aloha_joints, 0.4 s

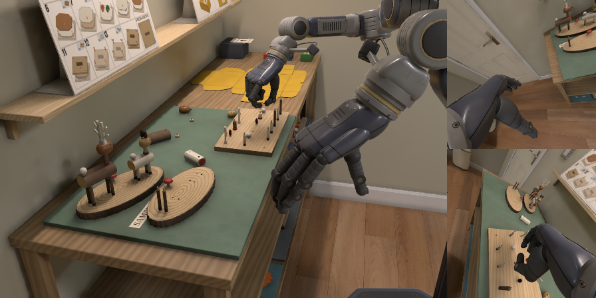R joints 86 70 -94 111 83 -54 -20, 431 -251 108, 7 5 -100, 75 66 9, 4, tips 17 33 106, 18 61 108, 6 44 74, -10 41 66, -22 39 59. L joints 85 57 -48 123 60 -106 19, 374 380 234, 0 0 -100, -99 -17 0, 96, tips 15 12 123, 21 -106 124, 4 -106 125, -13 -107 122, -28 -104 102. Torso joints 561. Base. Camera 475 897 565, 5 -89 -45, -100 -4 -3
[1.483, 0.998, -0.830, 2.148, 1.042, -1.854, 0.325, 1.00, 0.015, 0.012, 0.123, 0.021, -0.106, 0.124, 0.004, -0.106, 0.125, -0.013, -0.107, 0.122, -0.028, -0.104, 0.102, 1.506, 1.219, -1.643, 1.945, 1.449, -0.934, -0.356, 0.05, 0.017, 0.033, 0.106, 0.018, 0.061, 0.108, 0.006, 0.044, 0.074, -0.010, 0.041, 0.066, -0.022, 0.039, 0.059, 0.561, 0.000, 0.000, 0.000]

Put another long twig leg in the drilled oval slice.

[1.482, 0.999, -0.831, 2.147, 1.040, -1.853, 0.325, 1.00, 0.015, 0.012, 0.123, 0.021, -0.106, 0.124, 0.004, -0.106, 0.125, -0.013, -0.107, 0.122, -0.028, -0.104, 0.102, 1.720, 1.179, -1.678, 1.916, 1.562, -0.979, -0.615, 0.05, 0.017, 0.033, 0.106, 0.018, 0.061, 0.108, 0.006, 0.044, 0.074, -0.010, 0.041, 0.066, -0.021, 0.039, 0.059, 0.561, 0.000, 0.000, 0.000]
